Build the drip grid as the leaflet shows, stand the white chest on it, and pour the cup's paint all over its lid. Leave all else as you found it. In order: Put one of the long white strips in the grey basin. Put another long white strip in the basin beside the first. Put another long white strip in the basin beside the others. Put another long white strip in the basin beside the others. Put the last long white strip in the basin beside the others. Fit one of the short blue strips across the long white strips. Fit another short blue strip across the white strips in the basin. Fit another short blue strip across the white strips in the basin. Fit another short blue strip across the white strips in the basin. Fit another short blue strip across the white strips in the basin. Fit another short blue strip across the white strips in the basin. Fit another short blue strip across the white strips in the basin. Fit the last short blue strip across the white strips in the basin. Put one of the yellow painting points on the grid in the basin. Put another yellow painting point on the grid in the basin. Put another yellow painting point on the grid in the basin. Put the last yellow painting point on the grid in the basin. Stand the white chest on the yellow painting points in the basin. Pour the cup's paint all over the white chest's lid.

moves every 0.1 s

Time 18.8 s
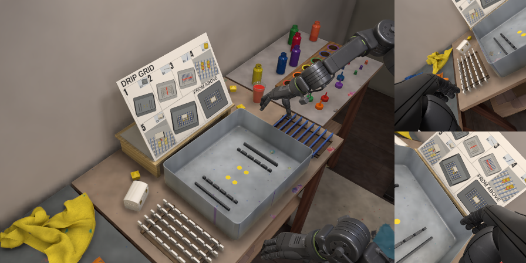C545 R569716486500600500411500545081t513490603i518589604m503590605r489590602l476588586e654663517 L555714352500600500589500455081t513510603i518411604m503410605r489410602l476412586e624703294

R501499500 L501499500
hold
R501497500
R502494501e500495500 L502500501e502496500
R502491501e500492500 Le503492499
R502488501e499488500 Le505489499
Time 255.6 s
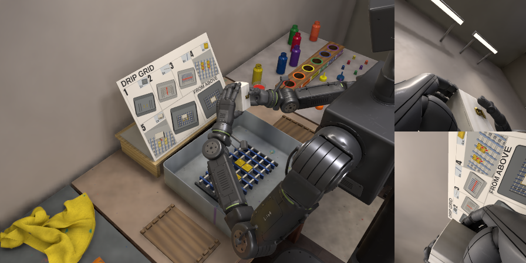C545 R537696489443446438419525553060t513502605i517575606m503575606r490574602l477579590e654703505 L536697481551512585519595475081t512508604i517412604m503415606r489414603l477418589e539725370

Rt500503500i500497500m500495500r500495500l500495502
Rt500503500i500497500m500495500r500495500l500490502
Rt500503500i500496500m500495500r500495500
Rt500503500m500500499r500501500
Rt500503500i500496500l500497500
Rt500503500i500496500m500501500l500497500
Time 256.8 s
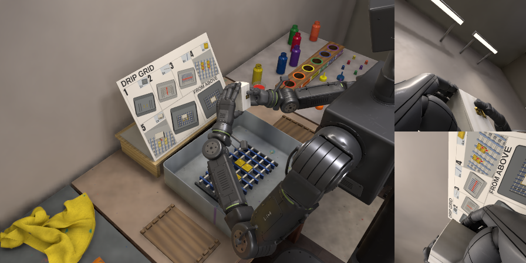C545 R537696489442446438419525553049t513509605i517571605m503571605r490571602l477569592e653703505 L536697481551512585519595475081t512509603i518411604m503415607r490414603l477418589e539725370

Ri500490499m501493499r500498500
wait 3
Lt499493502i500503501m500504500r500502500
Lt501500500i500501500m500501500r499500500
Lt500501500i500499499m500499500r500499500l500499500
Lt500501500i500498499m500498500r500498500l500498499
Lt499501499i500497498m500497499r500497500l500497499
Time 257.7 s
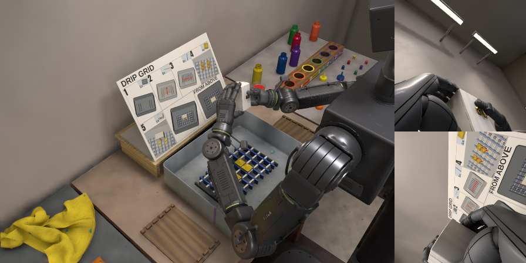C545 R537696489442446438419525553049t513509604i518570605m504570605r490570602l477569592e654703505 L536697481551512585519595475081t512513602i518411604m503413606r490413602l477419590e538725370

Lt499502498i500496498m500497498r500497500l500497498
Lt500508495i500491495m500490495r500490495l499489493
Lm500490494l499486490
Rt500515499m500495500r500498500 Lm500491495r500492495
Lt504503499r500496497
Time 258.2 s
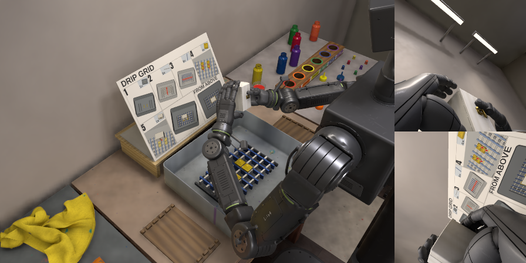C545 R537696489443446438419525553049t513509604i518570605m504570605r490570602l477569592e654703505 L536697481551512585519595475081t512519598i518402599m503404601r490403598l476407582e539725370

Lt502501500
Ll500499500
Lt502500500
Lt498500500
hold
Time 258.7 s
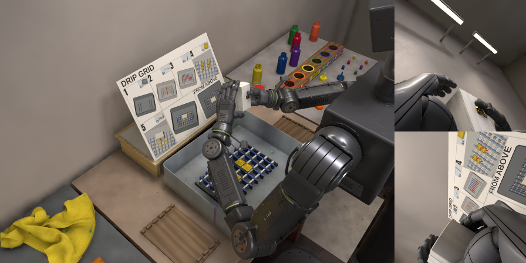C545 R537696489443446438419525553049t513508605i518570605m504570606r490570602l477569592e654703505 L536697481551512585519595475081t515521598i518401598m503401599r490400596l476403579e539725370

hold
hold
hold
L494497492e501501497
L486495484e501500493
L476494474e497498486
